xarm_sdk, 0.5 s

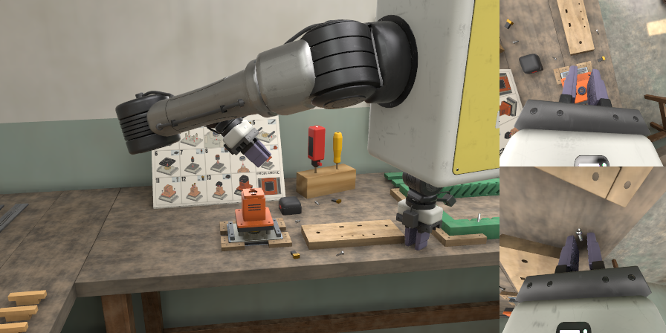R 291 -151 13, 0 0 -100, -95 -31 0, 18. L 491 191 219, -40 -58 -71, -83 56 0, 20. Base. Camera -525 550 564, 90 -29 -32, -31 -95 -2
right.set_servo_cartesian([291.2, -150.9, 12.6, -179.9, -0.1, -71.9])
right.set_gripper_position(160)
left.set_servo_cartesian([491.1, 190.6, 219.1, 179.9, -45.1, -124.3])
left.set_gripper_position(182)
base.move(0.0, 0.0, 0.0)

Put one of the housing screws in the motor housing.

right.set_servo_cartesian([291.4, -150.8, 12.4, -179.9, -0.1, -71.8])
right.set_gripper_position(0)
left.set_servo_cartesian([491.3, 190.6, 218.9, 179.9, -45.2, -124.3])
base.move(-0.1, -0.1, 0.0)
